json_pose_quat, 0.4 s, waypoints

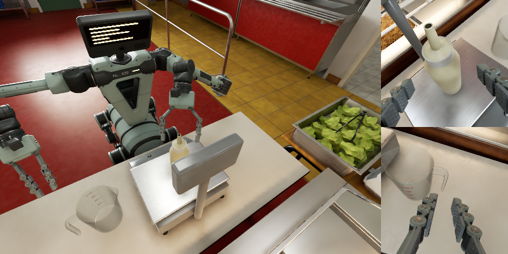R 520 -400 912, 69 11 -72, 13 -99 -3, 26. L 608 23 979, 61 -40 -68, -55 -83 -1, 102. Camera 960 -174 1460, -58 39 -72, 52 85 4
{"right": {"position": [0.520, -0.400, 0.912], "rotation": [0.038, -0.925, -0.054, -0.374], "gripper": 0.026}, "left": {"position": [0.608, 0.023, 0.979], "rotation": [0.113, 0.877, -0.266, 0.384], "gripper": 0.102}}

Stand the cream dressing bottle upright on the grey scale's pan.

{"left": {"position": [0.562, 0.054, 1.031], "rotation": [0.113, 0.878, -0.267, 0.381]}}
